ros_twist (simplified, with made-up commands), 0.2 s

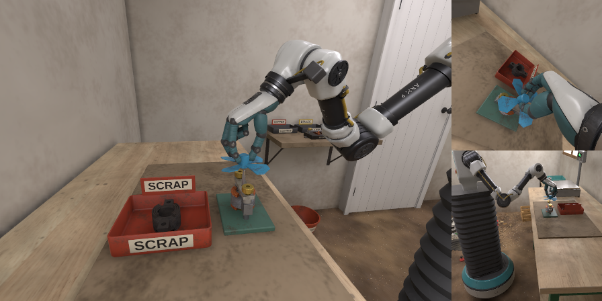R 500 -398 159, 0 0 -100, 92 -39 0, 16, tips 15 32 124, 24 63 126, 6 62 125, -10 43 56, -22 42 51. Base. Camera 759 -69 307, -51 -80 -31, -85 53 2

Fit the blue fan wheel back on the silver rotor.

twist: {linear: {x: -0.005, y: -0.003, z: -0.012}, angular: {x: 0.00, y: 0.00, z: 0.00}}
gripper: {position: 0.001}
thumb: {thumb_x: 0.000, thumb_y: 0.000, thumb_z: 0.000}
index: {index_x: 0.000, index_y: 0.000, index_z: 0.000}
middle: {middle_x: 0.000, middle_y: 0.000, middle_z: 0.000}
ring: {ring_x: 0.000, ring_y: 0.000, ring_z: 0.000}
little: {little_x: 0.000, little_y: 0.000, little_z: 0.000}
cmd_vel: {linear: {x: 0.000, y: 0.000}, angular: {z: 0.00}}
